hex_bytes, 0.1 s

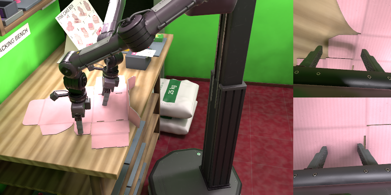R -208 863 1234, -27 96 -4, -14 0 99, 69. L -280 842 1035, -4 100 5, -10 -5 99, 90. Base. Camera 1710, -1 57 82, 100 2 0

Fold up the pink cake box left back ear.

8008008008008008005D17FB7FE80A8008008002F5800800800
